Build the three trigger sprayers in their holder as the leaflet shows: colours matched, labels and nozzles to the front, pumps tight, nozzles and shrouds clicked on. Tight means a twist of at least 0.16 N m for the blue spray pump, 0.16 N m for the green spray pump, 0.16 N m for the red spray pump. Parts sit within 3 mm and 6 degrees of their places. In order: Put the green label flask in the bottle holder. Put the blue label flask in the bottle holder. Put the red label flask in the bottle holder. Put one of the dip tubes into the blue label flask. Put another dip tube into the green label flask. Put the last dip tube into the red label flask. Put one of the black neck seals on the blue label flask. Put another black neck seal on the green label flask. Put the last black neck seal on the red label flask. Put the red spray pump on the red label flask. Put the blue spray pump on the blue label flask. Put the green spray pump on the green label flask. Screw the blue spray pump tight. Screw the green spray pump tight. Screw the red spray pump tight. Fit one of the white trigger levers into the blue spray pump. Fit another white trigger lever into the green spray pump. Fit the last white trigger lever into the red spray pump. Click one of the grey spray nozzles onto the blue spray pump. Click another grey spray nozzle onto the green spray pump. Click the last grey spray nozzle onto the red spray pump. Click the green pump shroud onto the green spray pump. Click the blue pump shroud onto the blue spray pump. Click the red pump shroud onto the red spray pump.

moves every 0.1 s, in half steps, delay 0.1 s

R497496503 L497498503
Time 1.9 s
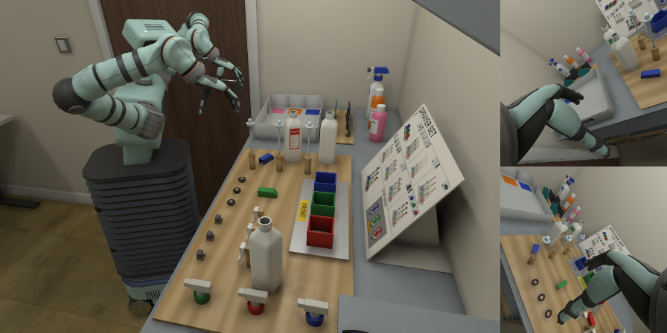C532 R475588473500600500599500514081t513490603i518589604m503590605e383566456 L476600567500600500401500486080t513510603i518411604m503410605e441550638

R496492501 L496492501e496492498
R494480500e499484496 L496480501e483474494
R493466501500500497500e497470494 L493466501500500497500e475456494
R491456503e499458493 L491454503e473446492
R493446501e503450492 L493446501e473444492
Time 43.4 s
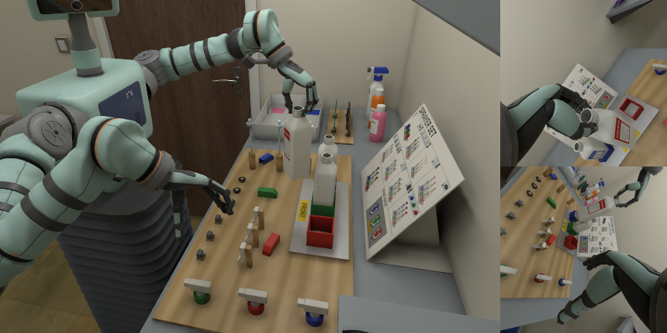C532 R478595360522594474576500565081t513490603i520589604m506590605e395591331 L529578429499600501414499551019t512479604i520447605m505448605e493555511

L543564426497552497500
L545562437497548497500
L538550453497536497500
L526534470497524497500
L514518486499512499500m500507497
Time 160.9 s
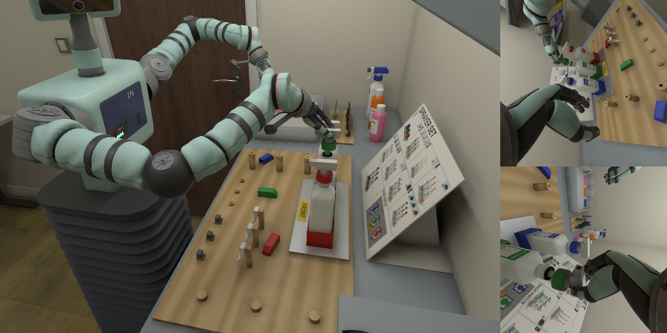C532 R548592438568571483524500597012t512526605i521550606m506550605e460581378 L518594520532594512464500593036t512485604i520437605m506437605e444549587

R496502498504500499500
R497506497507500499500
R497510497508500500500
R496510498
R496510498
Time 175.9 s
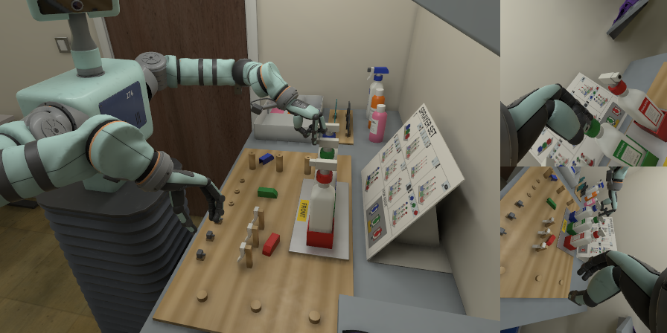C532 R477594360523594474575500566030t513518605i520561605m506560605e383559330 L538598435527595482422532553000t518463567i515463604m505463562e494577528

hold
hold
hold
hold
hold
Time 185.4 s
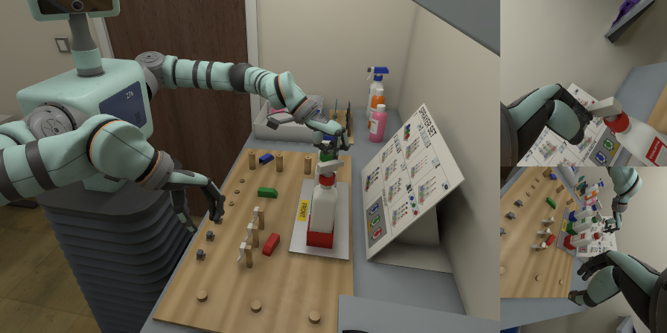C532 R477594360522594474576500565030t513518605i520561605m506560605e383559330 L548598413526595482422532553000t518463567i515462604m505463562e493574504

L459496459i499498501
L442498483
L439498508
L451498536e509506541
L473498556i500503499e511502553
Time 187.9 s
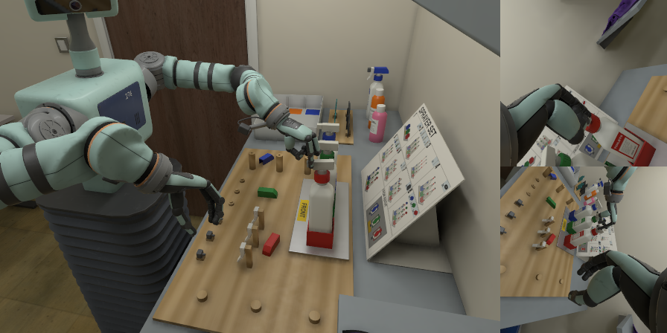C532 R477595359523594474576500565030t513518605i520561605m506560605e383559330 L531600413527595482422533554000t518463567i514454606m505463562e494577509

hold
L504496516
Li500508497
Li500509497
hold
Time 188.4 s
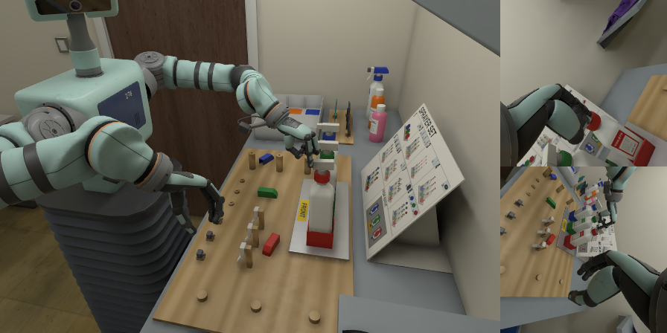C532 R477594359523594474576500565030t513518605i520561605m506560605e383559330 L531600414527595481422532554000t518463567i515454606m505463562e494577510

Li500510497
Li501510497
Li501511496
Li502513495
Rt500497500i499504501m499497498 Li502513495
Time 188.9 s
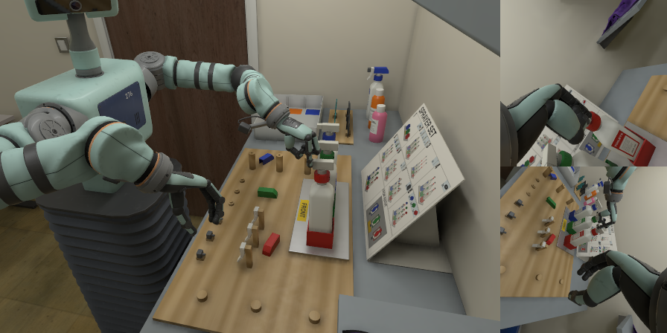C532 R477595359523594474576500565030t513518605i520561605m506560605e383559330 L531600414526595481422532554000t518463567i514456606m505463562e494577510

Rt500488501i498514502m499486489
Rt500479500i496522500m499478474 Li502513495
Rt500476499i495523498m500480466 Li501513495
Rt500482498i495515497m501490472
hold
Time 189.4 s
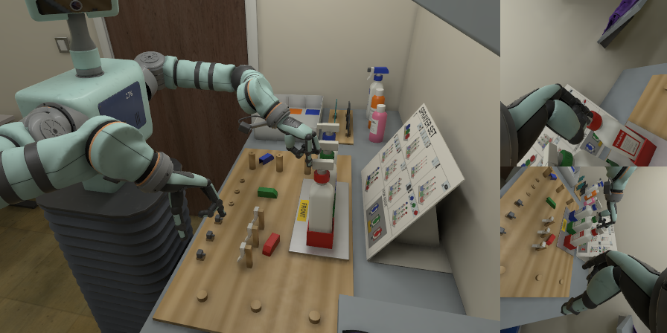C532 R477594359523594474576500565056t513493604i515587605m505536571e383558330 L531600415527595482422532553000t518463567i518460605m505463562e494577510

Ri498502499m500499494
Rm500500496
R497496506499498499500t500502501i499498501 L498496507
R500504517497496497500t500508501i499494501m500501498 L498496504
R502516531496492496500t500512501i500489501 L499496501i498509496
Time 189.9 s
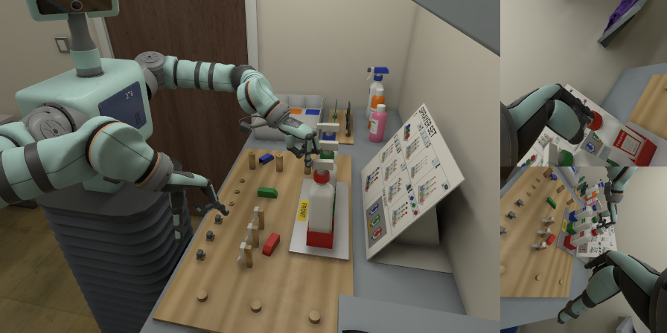C532 R477595359523594474575500566058t513491604i513586605m505536563e383558330 L531600415527595482422532553000t518463567i519462604m505463562e494577510

R506536550492484491500t500511500i500487500 L499494496i498509496
R510552568489478488500t500509500i500489499 L499492487
R511564581488474487500t500505499i500490500 L497482489i498506497
R512572588488470484500t500504498i500495500 L497472500500502500500i501506497
R515572591488470481500t500508499i500495500e551610513 L494464525503506500500i500502499
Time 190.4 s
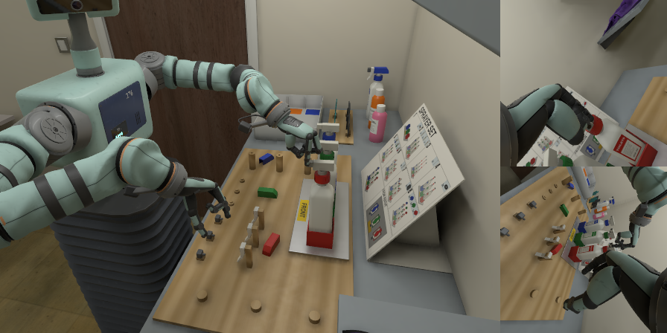C532 R481609376537588471561500579035t513505605i513568605m505537563e390572328 L531598412527595482422532553000t518464568i516466602m505463562e493576507

R515572591488470481500t500510500i500495500e547614524 L492458555508510500500i499498501
R513572592491470481500t500502500m500500499 L488464583511512500500i499497501
R512572591491470481500t501505500i501491499m500500498 L485472603513514502500
R511568584491472481500t500503500i500499500m501500500 L484482614514516503500
R509560574495476483500i500497500m500500501 L484488614516518502500i500499501
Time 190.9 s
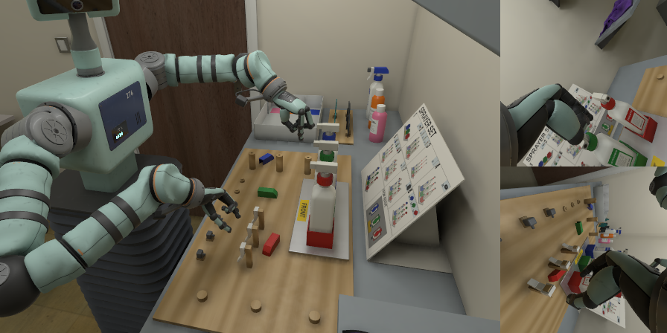C532 R486629401559577477536500593023t513513604i513560605m505537561e402601336 L529590432525596488428527564000t518464568i515463603m505463562e494571522

R506544552496482487500t500508499i500494499m500500499 L484494614516516502500
R502528531497488491500t500501500i500502500m500500501 L483498616516516502500
R500512514499494496500 L483502613514516500500i499497501
Rm500500501 L484504614516516499500
L483506616516516499500
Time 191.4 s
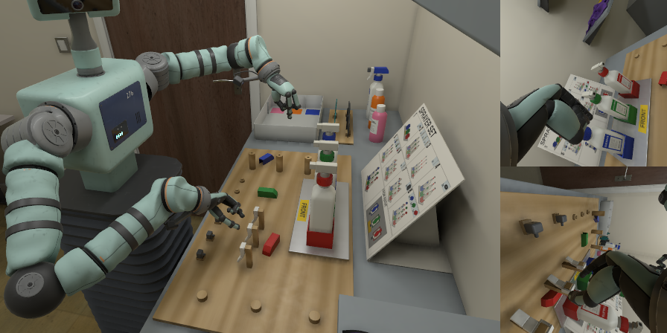C532 R488638411569571482525500597020t513517604i513562605m506536563e405613343 L525590463525597496439519577000t518463567i515461604m505463562e487568551

L483510616516516499500
L484510614516516499500
L484510614516516499500
L483510613514516498500
L482508611514516498500
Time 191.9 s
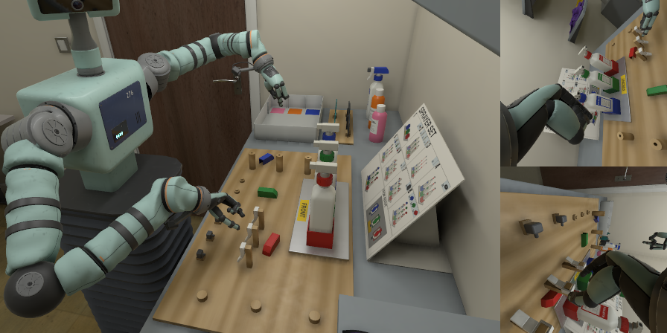C532 R488638411568571483525500597021t513516605i513563605m505537563e405613343 L521593498528596506454508588000t518463567i514460605m505463562e463562580

L483506604514516498500
L485504592513514496500
L490500565509510497500
L493498539507506499500
L497498520
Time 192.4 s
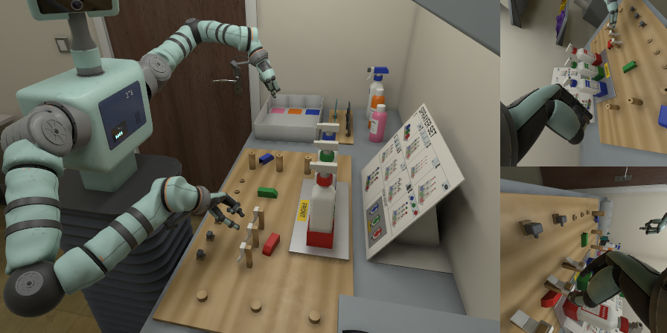C532 R488638411568571482525500597021t513516605i513563605m505537563e405613343 L518594519532594511464501593000t518463567i514460605m505463562e446551587

hold
hold
hold
hold
hold
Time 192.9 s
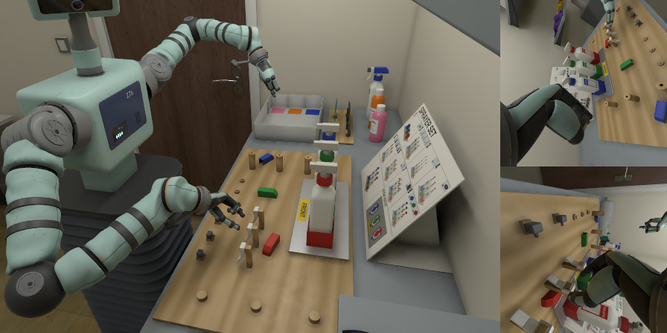C532 R488638411568571482525500597021t513516605i513563605m505537563e405613343 L518594520532594512464500593000t518463567i514460605m505463562e444550587

R499498501 L496498498
L496498496
hold
hold
R497496500
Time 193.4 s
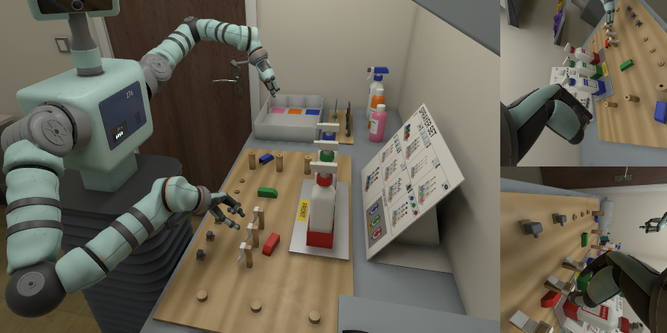C532 R488638411568571482525500597021t513516605i513563605m505537563e405613343 L518595520532594512464500593000t518463567i514460605m505463562e444550587

hold
R500498500
R504502499
R509508497
R514512495
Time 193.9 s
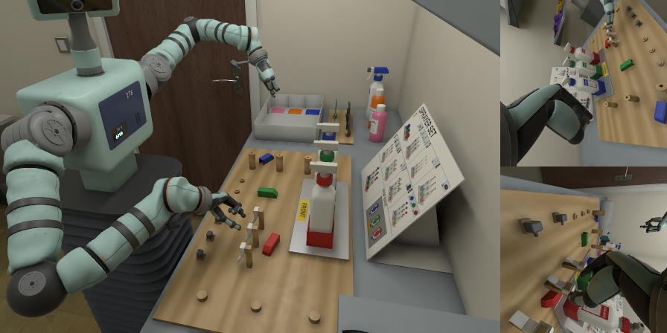C532 R489639411568571482525500597021t513516605i513563605m505537563e405614343 L517595520532594512464500593000t518463567i514460605m505463562e444550587

R517514495
R517516495
R513514496
R507508496
R503504497
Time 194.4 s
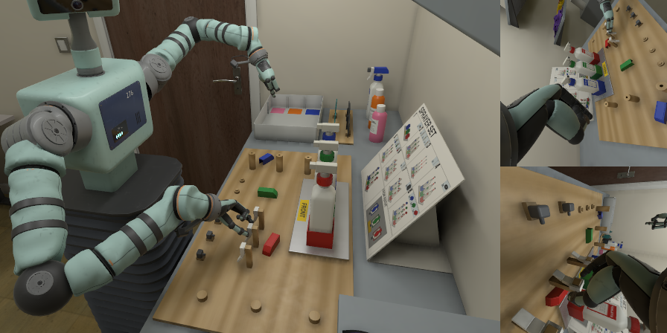C532 R494643410568571482525500597021t513516605i513563605m505537563e407615345 L518595520532594512464500593000t518463567i514460605m505463562e444550587

hold
hold
hold
Rt500506500i500496500
hold
